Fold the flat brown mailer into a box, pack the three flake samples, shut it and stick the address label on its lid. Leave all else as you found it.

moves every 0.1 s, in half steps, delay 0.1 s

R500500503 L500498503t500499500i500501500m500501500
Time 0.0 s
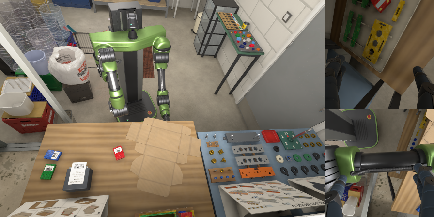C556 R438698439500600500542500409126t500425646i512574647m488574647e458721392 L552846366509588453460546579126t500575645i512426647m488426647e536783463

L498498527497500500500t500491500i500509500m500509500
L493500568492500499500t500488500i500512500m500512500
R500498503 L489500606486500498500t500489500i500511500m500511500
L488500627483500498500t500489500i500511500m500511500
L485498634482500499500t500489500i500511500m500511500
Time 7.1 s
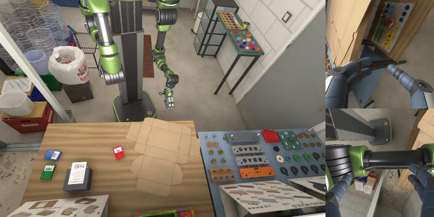C556 R439611439488596527540529413107t500437646i512561647m488561647e459649393 L546763431512570429462569562030t500524646i512477646m488477646e517724540

R514470472555500524500t500511500i500489500m500489500
R516470468556500525500t500512500i500488500m500488500
R521472462554502525500t500511500i500489500m500489500
R524474455555502526500t500511500i500489500m500489500
R526478451555500526500t500511500i500488500m500488500
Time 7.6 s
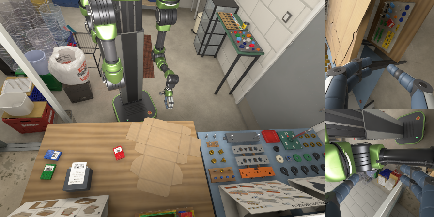C556 R441605434474577559532564430077t500452646i512546647m488546647e458659396 L546763431512570429462569562030t500524646i512477646m488477646e517724540

R528480447556500525500t500512500i500488500m500488500
R528484444555500524500t500512500i500488500m500488500
R528484444554500525500t500512500i500488500m500488500
R523480450554500525500t500504499i500497499m500497499
R520476457554500525500t500515496i500488497m500488497
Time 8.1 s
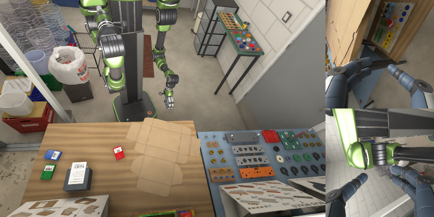C556 R447600422463539584516592465040t500471646i512528647m488528647e456674402 L546763431512570429462569562030t500524646i512477646m488477646e517724540

R519472458555500524500t500503500i500498500m500498500
R520472457556500525500t500513497i500490498m500490498
R521476452556500525500t500498501i500500501m500500501
R524480445556500525500t500507498i500494499m500494499
R528486437556500525500t500495502i500502501m500502501
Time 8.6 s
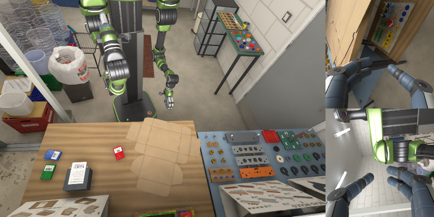C556 R451594413460501591500600499022t500481644i512521645m488521645e454683407 L546763431512570429462569562030t500524646i512477646m488477646e517724540

R530490433555500524500i500502501m500502501
R533496428555500524500
R534504422556500525500
R536512418556500525500
R538520414556500525500
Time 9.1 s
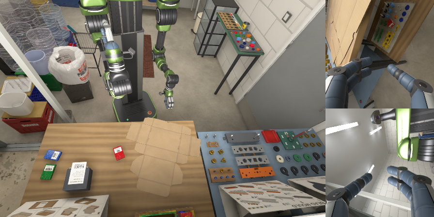C556 R458592397464454581481589542029t500476645i512522646m488522646e450695415 L546763431512570429462569562030t500524646i512477646m488477646e517724540

R538528411556500525500
R540536410556500525500
R540546407556500525500
R542556406555500524500
R542568406555500524500
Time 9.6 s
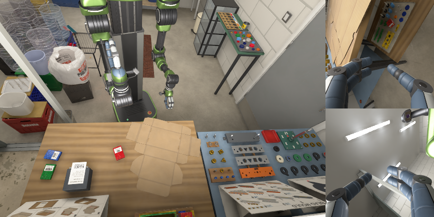C556 R467598377475421556468561572029t500476646i512523647m488523647e446704424 L546763431512570429462569562030t500524646i512477646m488477646e517724540

R540576407556500525500
R540588410556500525500
R538596411556500525500
R538606414556500525500
R536616418556500525500
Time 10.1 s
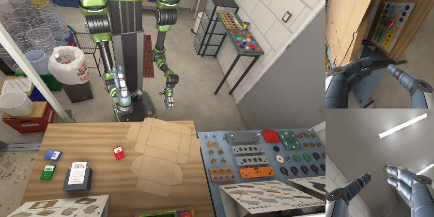C556 R476615357491402520460522589029t500476646i512523647m488523647e442711433 L546763431512570429462569562030t500524646i512477646m488477646e517724540

R534626425556500525500
R531634432555500524500
R529640438555500524500
R525646444555500524500
R520650453552500523500
